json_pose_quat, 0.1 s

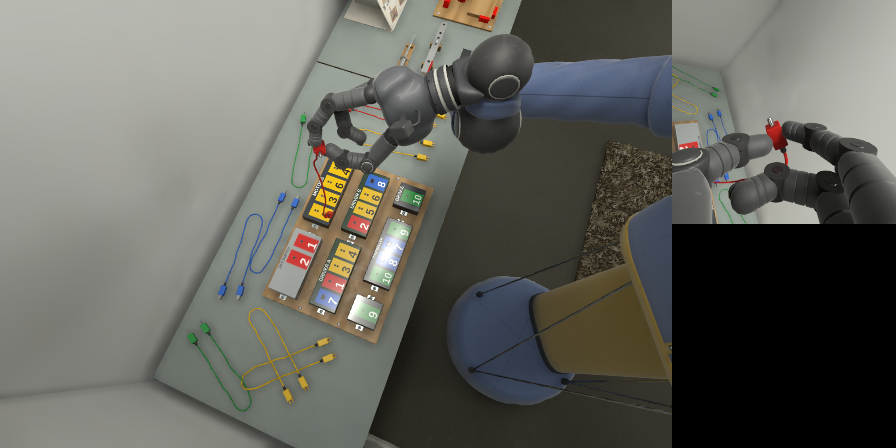R 710 -329 1462, 88 -4 -47, 35 -62 70, 0, tips 0 -23 166, 15 6 174, -15 -26 118. Base. Camera 702 -1 2005, 1 -32 -95, -99 12 -5
{"arm": {"position": [0.710, -0.329, 1.462], "rotation": [0.238, 0.778, 0.363, 0.454], "gripper": 0.000, "thumb": [0.000, -0.023, 0.166], "index": [0.015, 0.006, 0.174], "middle": [-0.015, -0.026, 0.118]}, "base": [0.000, 0.000, 0.000]}

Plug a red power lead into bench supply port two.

{"arm": {"position": [0.717, -0.324, 1.462], "rotation": [0.240, 0.774, 0.368, 0.455], "thumb": [0.000, -0.019, 0.165], "index": [0.015, -0.001, 0.170], "middle": [-0.015, -0.025, 0.118]}}
